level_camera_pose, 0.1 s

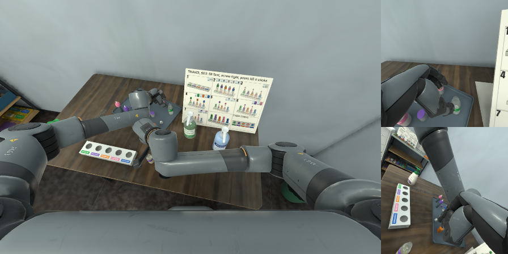R -189 524 295, -20 95 23, -61 -31 73, 0, tips 24 44 81, 23 47 124, 6 44 75, -13 40 67. L -148 620 573, 46 87 17, 34 0 -94, 46, tips 17 -15 123, 26 -78 124, 6 -78 124, -13 -40 67. Base. Head 0 57. Camera 727, 0 84 54, 100 0 0
R453631324480595523439469573000t500500500i500500500m500500500r500500500 L463655393546587517534500406046t500500500i500500500m500500500r500500500 B500500500 E500500

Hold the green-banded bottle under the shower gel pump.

L464657393547587517534500406046m500501500
